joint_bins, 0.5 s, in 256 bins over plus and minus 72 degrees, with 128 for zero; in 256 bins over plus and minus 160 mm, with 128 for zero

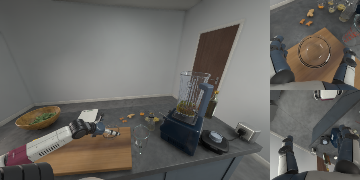R joints 163 29 36 91 -34 -91 -58, 444 -241 486, 0 0 -100, 0 100 0, 126, tips 0 -75 145, 23 74 147, 0 74 147, -23 74 147. L joints 133 127 38 128 -135 -42 108, 429 497 116, 80 3 -60, 1 -100 -4, 126, tips 0 90 136, 23 -88 138, 0 -89 137, -23 -88 137. Torso joints 337. Camera 116 54 600, 76 54 -36, 58 -82 0

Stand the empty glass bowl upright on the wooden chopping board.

128 128 128 128 128 128 128 255 128 128 128 128 128 128 128 128 128 128 128 128 124 109 157 131 161 89 131 255 128 128 128 128 128 128 128 128 128 128 128 128 128
